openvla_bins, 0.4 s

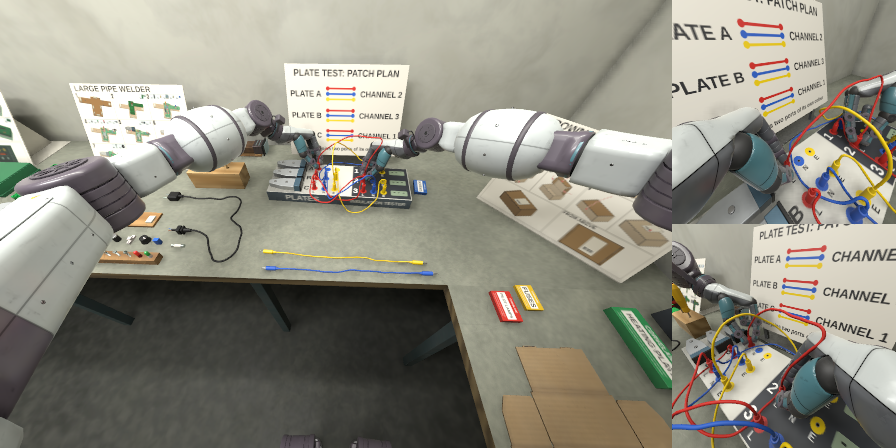R 105 -174 791, -50 69 52, -33 -71 62, 0, tips 19 45 153, 25 70 155, 8 55 79. L -72 -229 838, 46 76 46, -50 65 -57, 0, tips 23 -46 153, 24 -71 154, 9 -56 78. Base. Camera 1353, 0 -63 -77

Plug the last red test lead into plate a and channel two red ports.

128 124 124 128 128 128 0 128 128 128 128 128 128 128 128 128 128 125 124 128 128 128 0 128 128 128 128 128 128 128 128 128 128 128 128
